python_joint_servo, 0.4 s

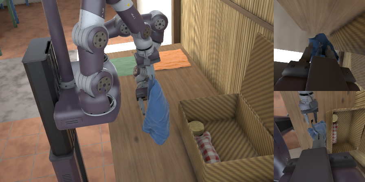R joints -37 5 1 141 0 21 -57, 293 -18 398, 17 12 -98, 98 6 17, 2. L joints 7 74 8 127 -78 -60 147, 280 27 173, 2 -85 -53, 100 2 0, 46. Torso joints 889. Base. Camera 120 -1064 1011, 8 83 -54, 99 -15 -8
right.servo_j([-0.637, 0.093, 0.010, 2.463, -0.007, 0.367, -0.998])
right.gripper.move(0.002)
left.servo_j([0.123, 1.286, 0.132, 2.220, -1.363, -1.040, 2.562])
left.gripper.move(0.046)
torso.move(0.889)
base.move(0.000, 0.000, 0.000)

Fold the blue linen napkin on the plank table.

right.gripper.move(0.005)
left.servo_j([0.113, 1.286, 0.133, 2.220, -1.354, -1.046, 2.562])
